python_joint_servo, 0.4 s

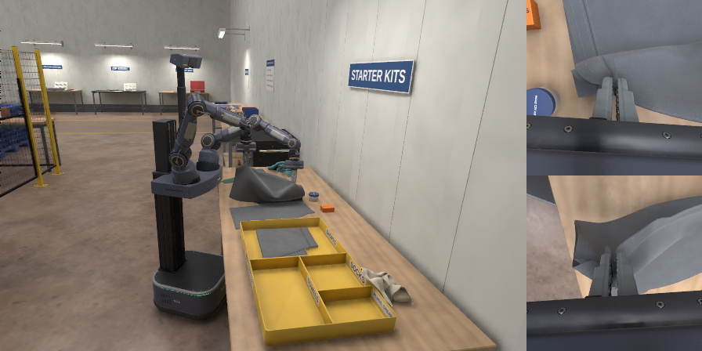R joints -12 27 23 101 -29 69 -67, 406 -61 1087, 0 -1 -100, 90 43 0, 6. L joints -1 63 12 51 -13 60 -61, 670 73 970, 11 -35 -93, -95 -32 0, 4. Torso joints 581. Base. Camera 1020 -1796 1594, -27 92 -30, 96 29 2
right.servo_j([-0.205, 0.469, 0.405, 1.769, -0.511, 1.198, -1.172])
right.gripper.move(0.006)
left.servo_j([-0.018, 1.105, 0.216, 0.898, -0.221, 1.039, -1.062])
left.gripper.move(0.004)
torso.move(0.581)
base.move(0.000, 0.000, 0.000)

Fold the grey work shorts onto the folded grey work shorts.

right.servo_j([-0.209, 0.466, 0.406, 1.772, -0.512, 1.199, -1.167])
left.servo_j([-0.015, 1.098, 0.217, 0.908, -0.221, 1.033, -1.062])
left.gripper.move(0.002)
base.move(0.037, -0.076, 0.000)
